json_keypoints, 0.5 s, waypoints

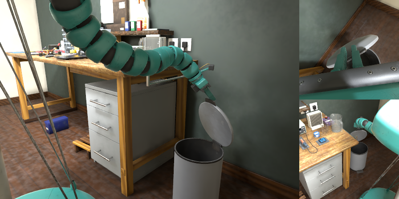R 772 -292 611, 46 -45 -77, -69 -72 0, 13. Camera -166 -738 892, 71 65 -28, 68 -74 0
{"arm": {"points": [716.6, -238.3, 702.5, 783.9, -279.7, 610.7, 760.8, -303.9, 610.8]}}

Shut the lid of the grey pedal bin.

{"arm": {"points": [661.7, -215.6, 730.6, 742.5, -242.3, 638.3, 691.6, -295.3, 638.3]}}
